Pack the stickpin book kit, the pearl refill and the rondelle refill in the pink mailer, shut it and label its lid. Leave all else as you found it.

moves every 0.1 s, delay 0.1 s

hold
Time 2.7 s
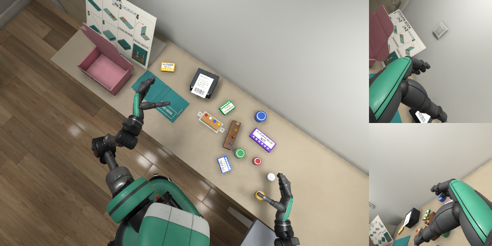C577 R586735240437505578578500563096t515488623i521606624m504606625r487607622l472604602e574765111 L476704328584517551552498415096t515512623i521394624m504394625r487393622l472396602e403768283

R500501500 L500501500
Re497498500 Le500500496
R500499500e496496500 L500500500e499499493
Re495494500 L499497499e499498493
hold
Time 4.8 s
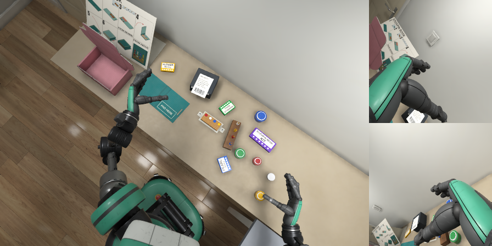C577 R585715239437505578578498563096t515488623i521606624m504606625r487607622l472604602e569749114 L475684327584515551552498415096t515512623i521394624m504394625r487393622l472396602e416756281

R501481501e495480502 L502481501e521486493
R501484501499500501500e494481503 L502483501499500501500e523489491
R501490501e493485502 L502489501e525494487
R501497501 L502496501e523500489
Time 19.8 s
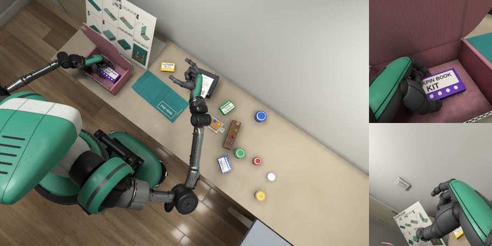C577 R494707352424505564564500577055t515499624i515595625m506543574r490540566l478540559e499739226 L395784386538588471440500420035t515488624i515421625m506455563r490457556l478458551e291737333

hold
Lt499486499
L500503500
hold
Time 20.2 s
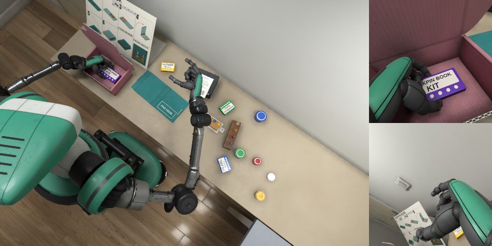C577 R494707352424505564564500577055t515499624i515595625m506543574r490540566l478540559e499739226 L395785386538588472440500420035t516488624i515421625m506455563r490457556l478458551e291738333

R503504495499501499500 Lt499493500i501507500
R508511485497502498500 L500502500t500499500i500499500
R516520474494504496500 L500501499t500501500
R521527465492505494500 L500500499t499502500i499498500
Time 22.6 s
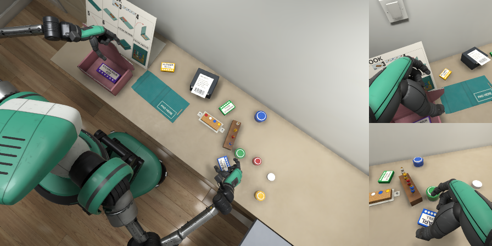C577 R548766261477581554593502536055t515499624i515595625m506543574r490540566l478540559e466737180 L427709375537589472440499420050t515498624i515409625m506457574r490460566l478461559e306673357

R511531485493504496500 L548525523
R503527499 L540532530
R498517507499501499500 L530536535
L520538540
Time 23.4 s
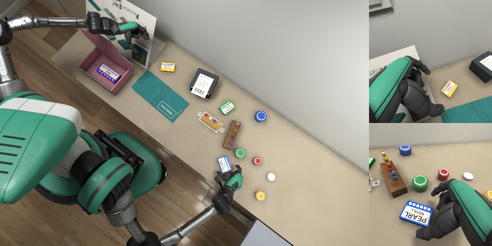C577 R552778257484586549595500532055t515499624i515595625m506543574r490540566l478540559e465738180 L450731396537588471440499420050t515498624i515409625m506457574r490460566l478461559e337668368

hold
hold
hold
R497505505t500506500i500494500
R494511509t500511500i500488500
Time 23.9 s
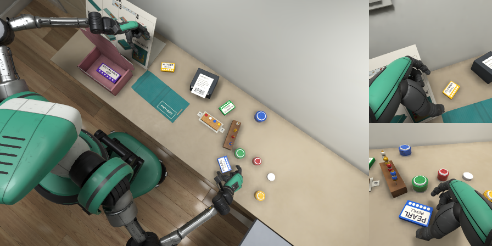C577 R552778256484586549595500532055t515499624i515595625m506543574r490540566l478540559e465738180 L451733397538588471440500420050t515498624i515409625m506457574r490460566l478461559e338669369

R492516511t500512500i500487500
R494516511t500511500i500487500
R496515509t500511500i500488500
R497511507t500510500i500495500
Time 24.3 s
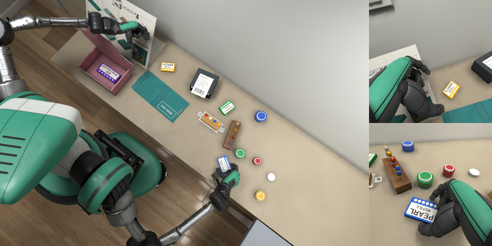C577 R549784260483586549595500532036t515511624i515581625m506543574r490540566l478540559e464739181 L451733397538588472440500420050t515498624i515409625m506457574r490460566l478461559e338669369

R498506504t500498500i500499500
Rt499502499i500495499m500500499r500500499l501500499
Rt500506499i501489498m500500497r500500497l500500497
Rt499510499i501487498l501500497
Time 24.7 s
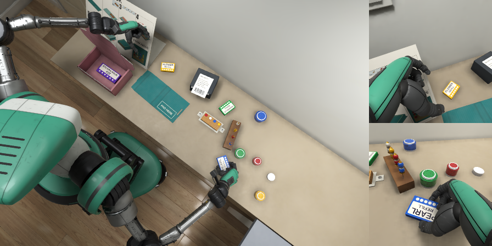C577 R549786262484586549595500532030t516515624i515577625m506543574r490540566l479540559e465740181 L450732397538588472440500420050t515498624i515409625m506457574r490460566l478461559e338669369

Rm500500497r500500497
R499503500t499513498i501487498m500500497r500500497l501501498
Rm500500497l500500498
Rm500500497r500500497l500500498
Rm500500497r500500497l500500498
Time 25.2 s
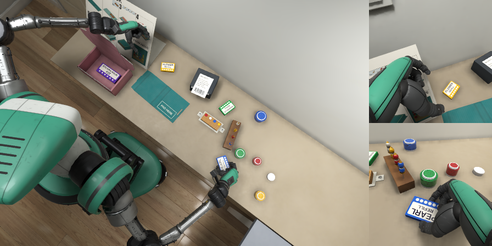C577 R549786262483586549595500532029t516515624i515575625m506544568r490540561l479540555e465740181 L450733397538588472440500420050t515498624i515409625m506457574r490460566l478461559e338669369

hold
Rm500500497r500501498l500501498
hold
Re496510505
Rt499513499m500501498r499501499l500501499e493517509
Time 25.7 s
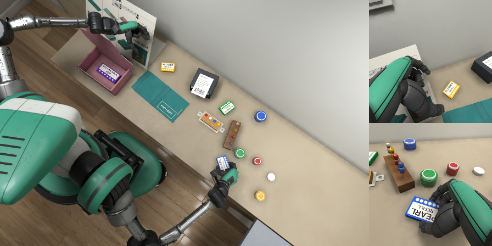C577 R549786262483586549595500532029t516515624i515575625m506544564r490541558l478541552e465740181 L450733397538588472440500420050t515498624i515409625m506457574r490460566l478461559e338669369

R500499500
R500487500
R499470500r500501499l500500499
R497454503
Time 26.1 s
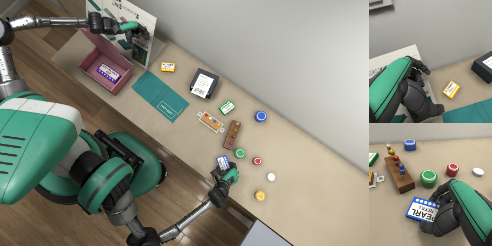C577 R549783262483586549595500532029t514515624i515575625m506545563r490542557l478542552e463743183 L451733397538588472440500420050t515498624i515409625m506457574r490460566l478461559e338669369

R490450509500499500500
R478460522500497500500
R466475533500495500500
R459485540500494500500t502513498r500501499
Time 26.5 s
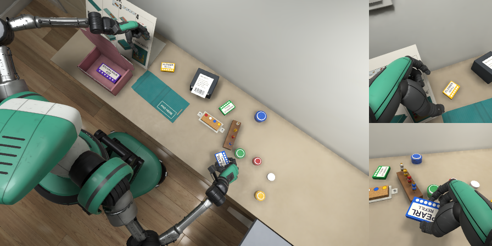C577 R543766268483586548594500534029t514515624i515575625m506545563r490542556l478542551e465740181 L451733397538588472440500420050t515498624i515409625m506457574r490460566l478461559e338669369

R457488541500495500500
R457489542500495500500
R457489542500494500500e510505509
R457490542500494501500e515505512
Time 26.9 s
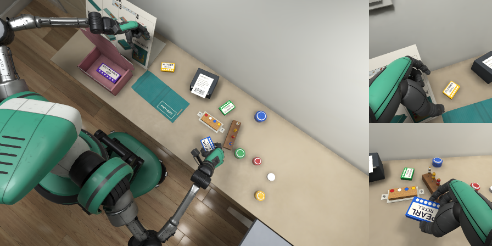C577 R526761284480586547591500541029t515515624i515575625m506545563r490543556l478542551e466739182 L451733397538588472440500420050t515498624i515409625m506457574r490460566l478461559e338669369

R457489542501495501500
R457490541501495500500
R457489542501494500500
R457489542500494500500
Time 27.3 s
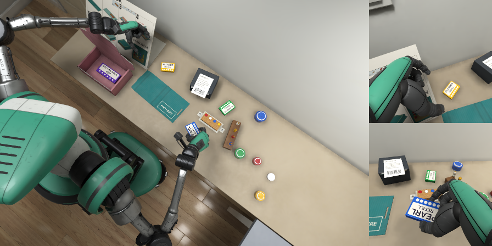C577 R508757301476586545588500547029t515515624i515575625m506545563r490543556l478542551e474739186 L451733397538588472440500420050t515498624i515409625m506457574r490460566l478461559e338669369

R457489541500495500500
R460492537500495500500e540476529
R463494532501496501500e529492532
R463495531501496501500e517517540
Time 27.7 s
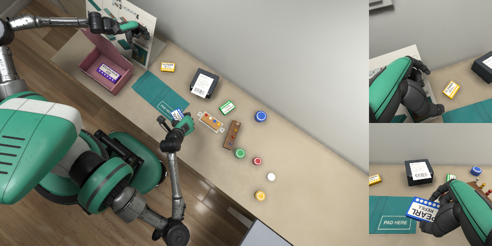C577 R491754316473586543585500553029t515515624i515575625m506545563r490543556l478542551e490730196 L451733397538588472440500420050t515498624i515409625m506457574r490460566l478461559e338668369

R458495534500495501500e508538552
R453495537500494500500e501544562
R450497538500494500500e495540565
R448498536500494500500e490533564
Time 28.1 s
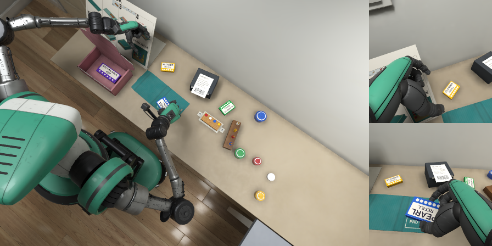C577 R475752329470586541581500558029t515515624i515575625m506545563r490543556l478542551e495741216 L451733397538588472440500420050t515498624i515409625m506457574r490460566l478461559e338668369

R448498535500494500500e487526561
R448500533500494500500e484521557
R448502532501495501500e488510554
R447503531501495501500e496495551
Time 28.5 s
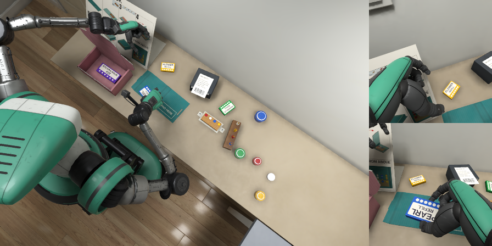C577 R454752343467586539576500565029t515515624i515575625m506545563r490543556l478542551e490752241 L451733397538588472440500420050t515498624i515409625m506457574r490460566l478461559e338668369

R448504530500495500500e501484551
R448503529500494500500e500478551
R447504529500494501500e496475551
R447504530500495501500e493472551
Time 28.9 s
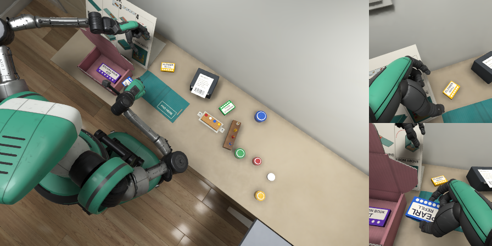C577 R433754355464586536571500570029t515515624i515575625m506545563r490543556l478542551e488748262 L451733397538588472440500420050t515498624i515409625m506457574r490460566l478461559e338669369

R447504530500495501500e488468551
R447504529500495501500e484466549
R447504529500494501500e479464547
R448504529500494501500e475463544
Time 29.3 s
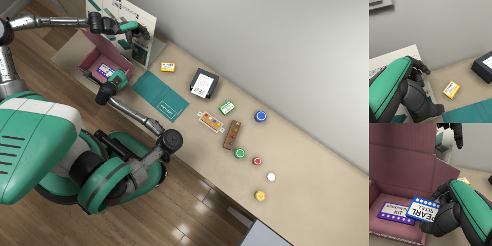C577 R411756367462586534566500575029t515515624i515575625m506545563r490543556l478542551e483736283 L451733397538588472440500420050t515498624i515409625m506457574r490460566l478461559e338668369

R450503529500495501500e469471538
R457502524501496501500e469480529
R468501518501497501500e476484520
R481501510500498501500e487487511
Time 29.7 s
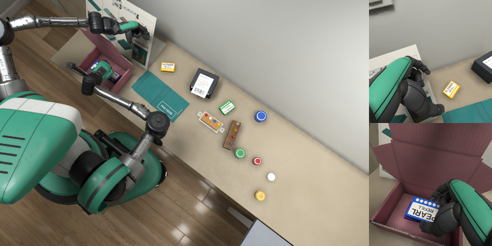C577 R393758377460586532561499579029t515515624i515575625m506545563r490543556l478542551e472724298 L451733397538588471440500420050t515498624i515409625m506457574r490460566l478461559e338669369

hold
hold
hold
hold
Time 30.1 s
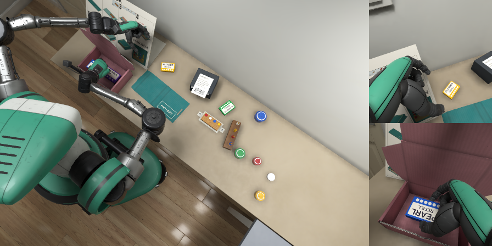C577 R389758379459586531560500580029t515515624i515575625m506545563r490543556l478542551e468721301 L451733397538588472440500420050t515498624i515409625m506457574r490460566l478461559e338669369

R511506507500499500500
R520515512500498500500
R520529512
R511539507
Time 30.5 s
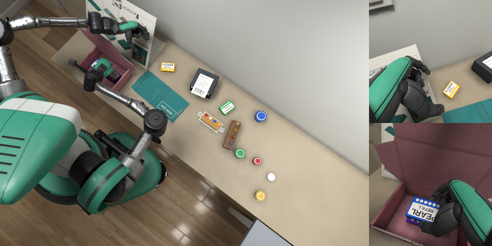C577 R394762382459586530559500581029t515515624i515575625m506545563r490543556l478542551e470721300 L450733397538588472440500420050t515498624i515409625m506457574r490460566l478461559e338669369

R504542503
R501538501
R500528500
R501518500
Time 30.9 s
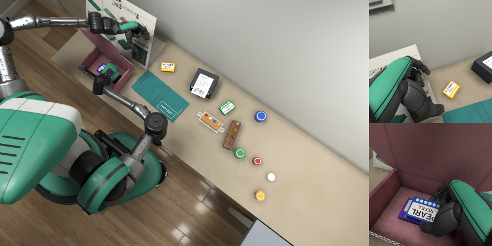C577 R396778383458586530559500581029t515515624i515575625m506545563r490543556l478542551e470727298 L451733397538588472440500420050t515498624i515409625m506457574r490460566l478461559e338669369

R500509500
hold
hold
hold
R500499500t501506499i501493499
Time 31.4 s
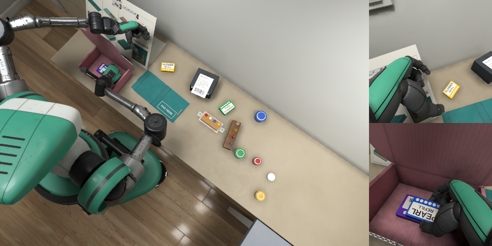C577 R396781383458586530559500581029t515516624i515575625m506545563r490543556l478542551e469730297 L451733397538588472440500420050t515498624i515409625m506457574r490460566l478461559e338669369

R500498500t500499500i500499500
R500497500i500501500
R500495500t500499500i500502500
R500486499t500499500i500502500
R500474499t500498500i500503500
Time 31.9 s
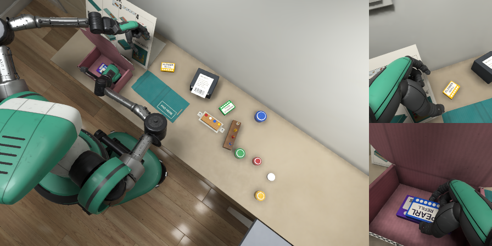C577 R396780383458586530559500581033t515513624i515577625m506545563r490543556l478542551e469729298 L451733397538588472440500420050t515498624i515409625m506457574r490460566l478461559e338669369

R501458497t500492500i500509500m500499504r500498504l500499503
R503449493t500488500i500514500m500498507r500499503
R516452484t500484500i500517500m500498507r500498507l501498506e523482492
R530463474t500483499i500514500m500500506r500499504l501499503e533487482
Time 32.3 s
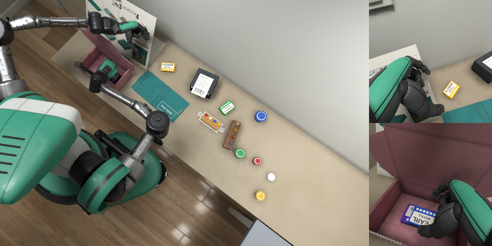C577 R397763382458586530559500581047t515504624i515589625m506543568r490542559l478541553e472723298 L451733397538588471440500420050t515498624i515409625m506457574r490460566l478461559e338669369

R541474466t500487499i500513499m500501505e541491472
R545480463499501499500i500509498r500500502l500500502
R547484462r500499503
R547485463499501499500t500499500r500500502
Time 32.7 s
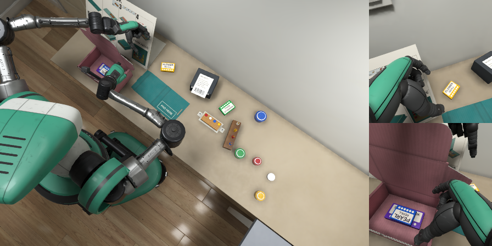C577 R413753368459586530560500580071t515488623i515605624m506543574r490540563l478540557e487718289 L451733397538588471440500420050t515498624i515409625m506457574r490460566l478461559e338669369

R548487464498501499500r500500502l501500502
R551489466498501499500
R554492469498502499500
R556496472498502498500
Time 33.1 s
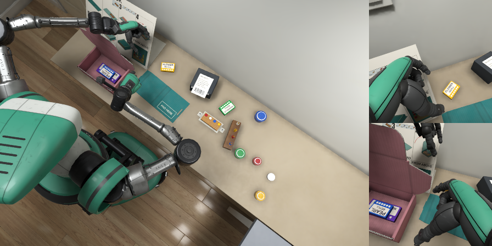C577 R433748354461587530561500579072t515488623i515606623m506544574r490540566l479539559e502714270 L451733397538588471440500420050t515498624i515409625m506457574r490460566l478461559e338669369

R557498477498502498500
R558501480497503498500
R559504484497503498500
R559507487497503497500
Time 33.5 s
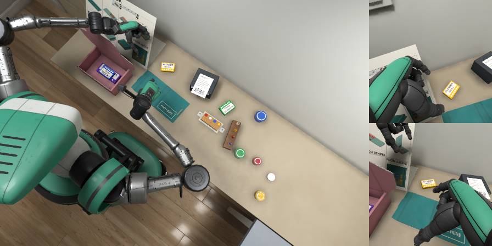C577 R456747345464589529564501577072t515488623i515606623m506544574r490540566l479539559e509711247 L451733397538588471440500420050t515498624i515409625m506457574r490460566l478461559e338669369

R560509491497504497500
R560511493497504497500
R560512494497504497500
R560511494497504497500
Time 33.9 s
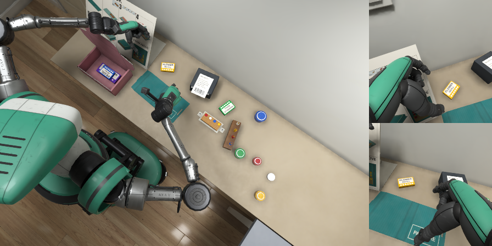C577 R480751342469591527567501574072t515488623i515606623m506544574r490540566l479539559e510709232 L451733397538588471440500420050t515498624i515409625m506457574r490460566l478461559e338669369

R560511493497504497500
R560511493498504497500e498495488
R559511493498505497500
R559510494498505497500
